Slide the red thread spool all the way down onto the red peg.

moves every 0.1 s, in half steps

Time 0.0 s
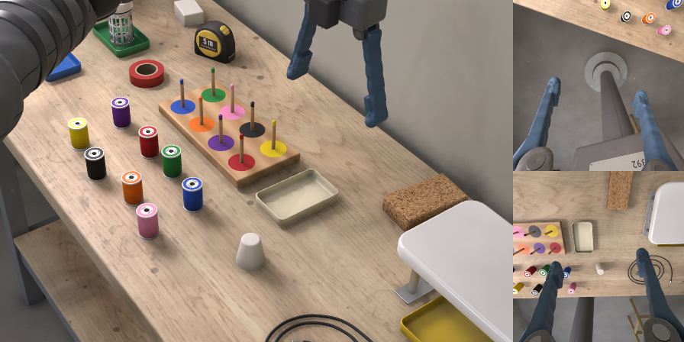C540 R527662476500600500566500425124e449625487 L398640487500600500566500425124e322579520

hold
Re494484503
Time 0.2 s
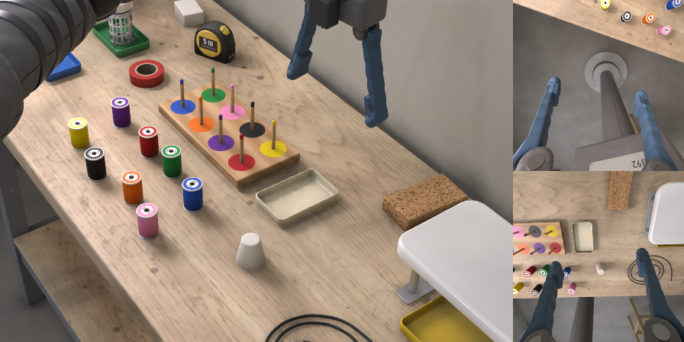C540 R527662476500600500566500425124e449625487 L398640487500600500566500425124e322579520

Re487454506
Re479426507
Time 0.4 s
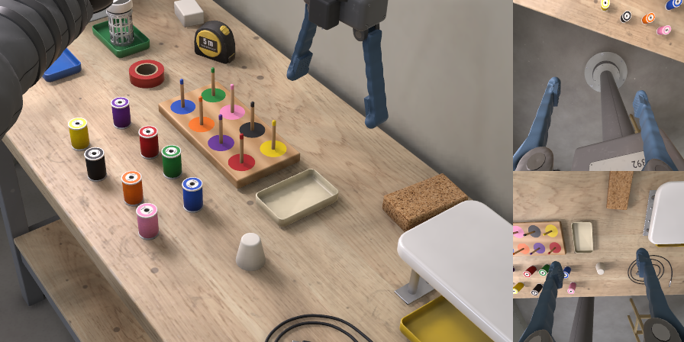C540 R527662476500600500566500425124e448623487 L398640487500600500566500425124e322579520

Re477408506
Re478400500
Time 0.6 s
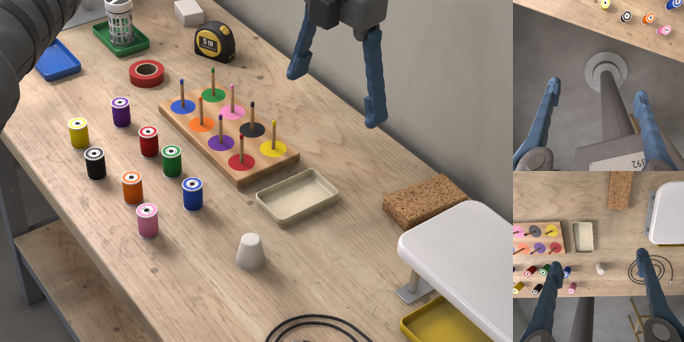C540 R527662476500600500566501425124e446615488 L398640487500600500566500425124e322579520

Re483394495
Re486392486
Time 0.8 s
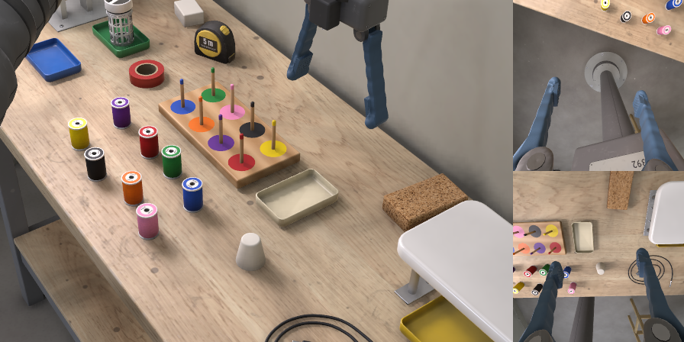C540 R527662476499600500566501425124e445606488 L398640487500600500566500425124e322579520

Re491390479
Re498388472
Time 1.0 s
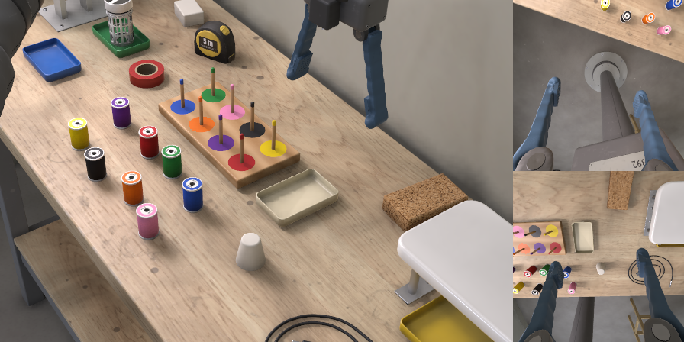C540 R527662476500600500566501425124e444597486 L398640487500600500566500425124e322579520

Re502388463
Re509390456
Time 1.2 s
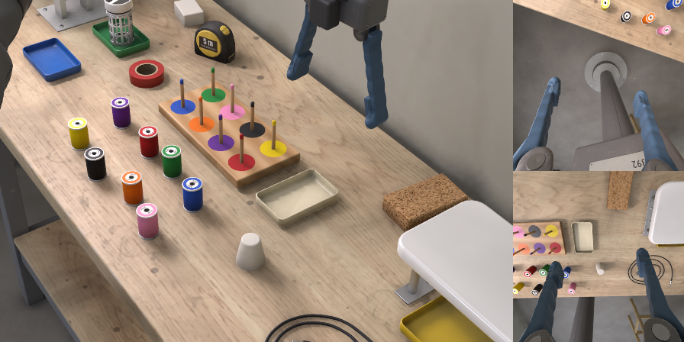C540 R527662476500600500566500425124e444587483 L398640487500600500566500425124e322579520

Re516394449
R498500500500500500460e521400444
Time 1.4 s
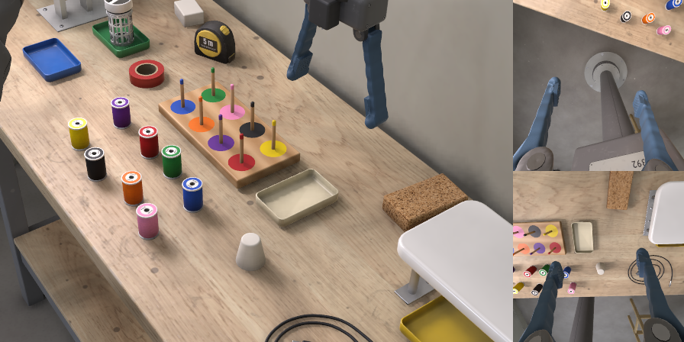C540 R527662476500600500566500425124e446578479 L398640487500600500566500425124e322579520

R485504508498500502460e509430458
R467510520495498505460e489468483
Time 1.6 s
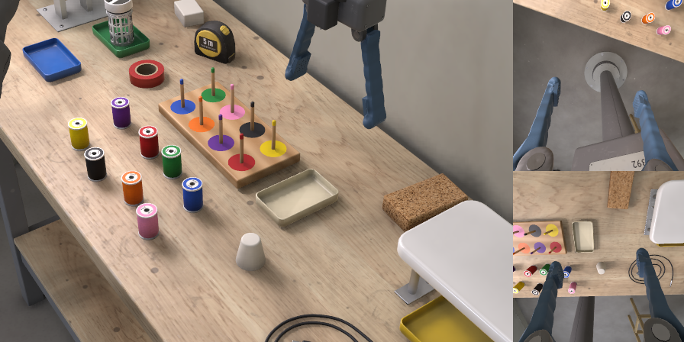C540 R526662476499600500566501425124e447571475 L398640487500600500566500425124e322579520

R437518536491498508500e463502510
R411526551488496512460e445520525
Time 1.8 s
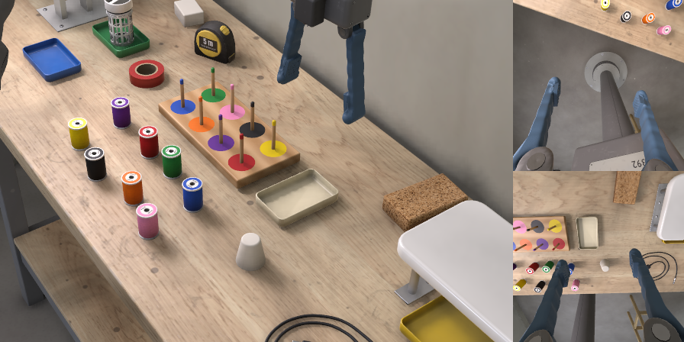C540 R520664480497600497567500426089e445570475 L398640487500600500566500425124e322579520

R394532560486496514460e439520524
R386536563484494517460e441524524
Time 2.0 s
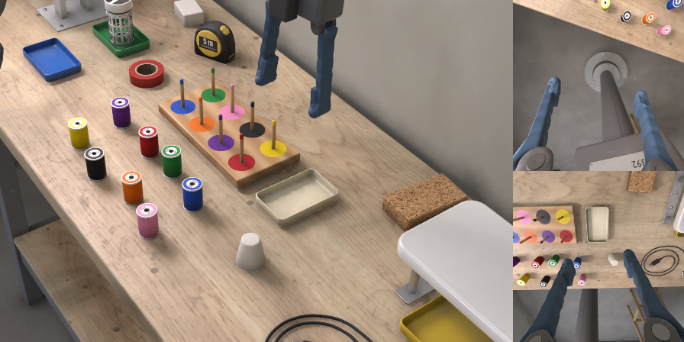C540 R511667485493599493568499427084e440572477 L398640487500600500566500425124e322579520

R385538563484496517500e443528523
R385540563484496517500e445534523
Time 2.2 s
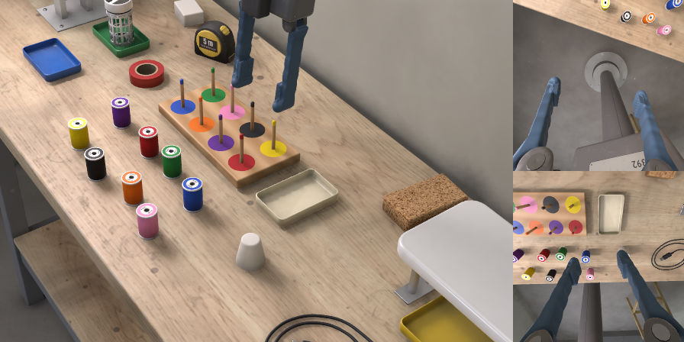C540 R501670490488599488569499427049e434574479 L398640487500600500566500425124e322579520

R385542563484496517500e449536522
R386544563484494517500e455540521
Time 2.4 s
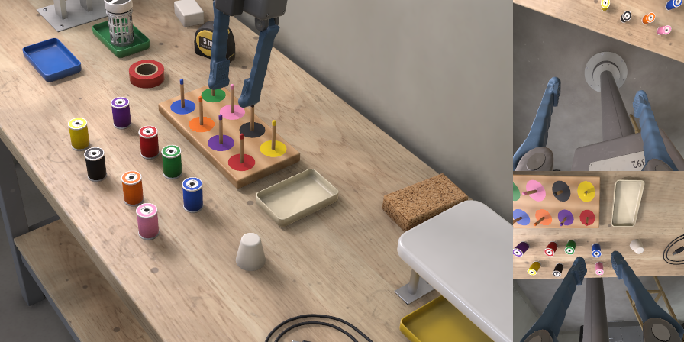C540 R491674495484597483570499428044e430577481 L398640487500600500566500425124e322579520

R386546563484496517500e463542520
R388550560484496517500e478532514
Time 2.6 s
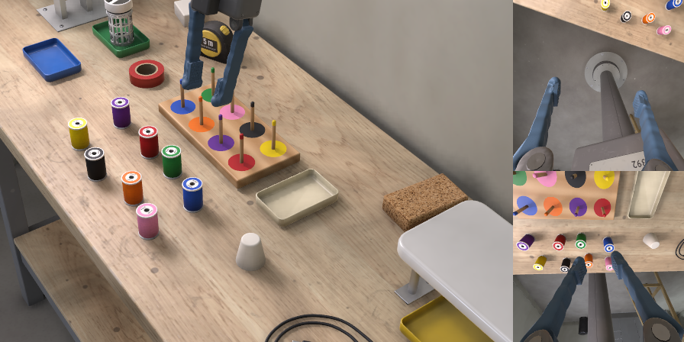C540 R481678501480595478571498429044e426581483 L398640487500600500566500425124e322579520

R392558560487496518500e490532514
R396564557487496518500e502536514
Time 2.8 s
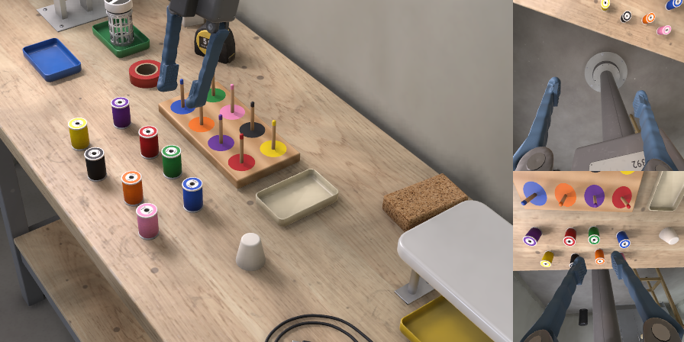C540 R472683506476593473572499431044e424584484 L398640487500600500566500425124e322579520

R409570551488496516500e509546517
R422574543488496514500e521546515
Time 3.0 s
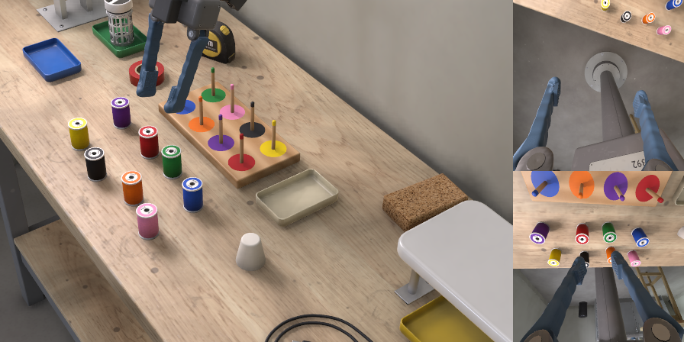C540 R464689510472591469573499432044e425588485 L398640487500600500566500425124e322579520

R448568529e524540512
R470556517e524526508
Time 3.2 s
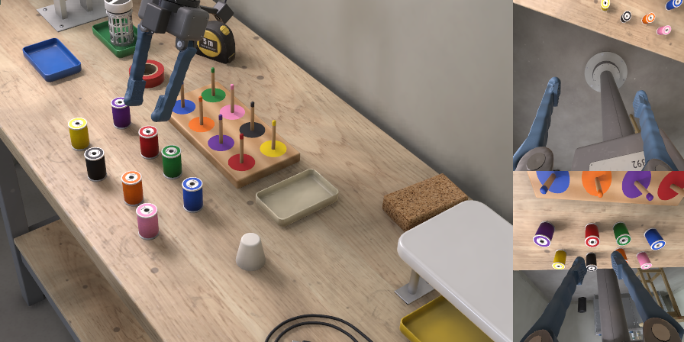C540 R460695513470589466574499432044e427591487 L398640487500600500566500425124e322579520

R489536508500500502500e517514503
hold
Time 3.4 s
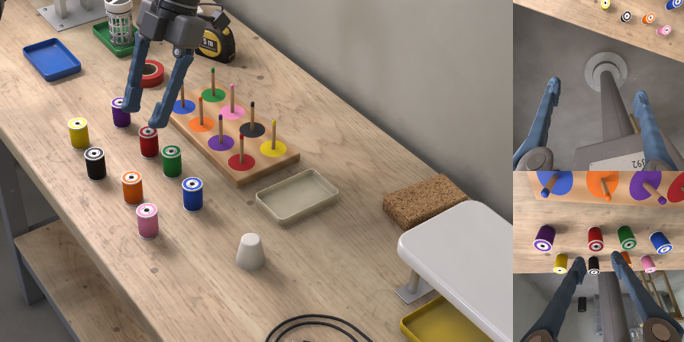C540 R459698513469589466574500432044e428593487 L398640487500600500566500425124e322579520

hold
hold
hold
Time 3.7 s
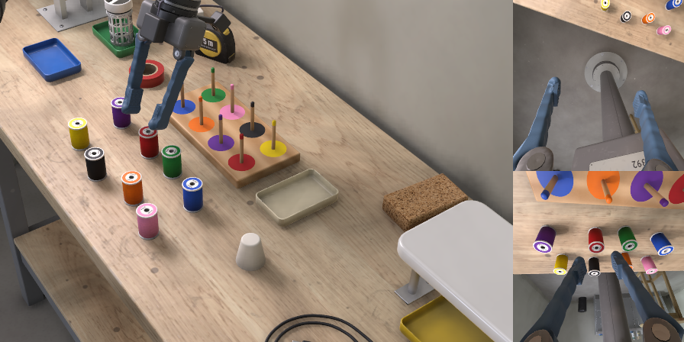C540 R459698513469589467574500432044e429593487 L398640487500600500566500425124e322579520

R500518500
R500538500e497534509
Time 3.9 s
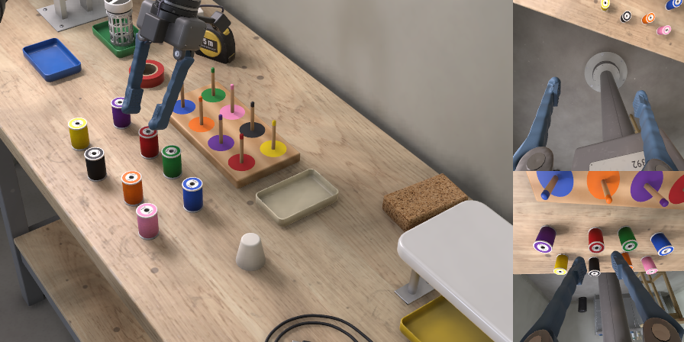C540 R459698513469589467574500432044e429594487 L398640487500600500566500425124e322579520

R500558500e494552513
R500564500
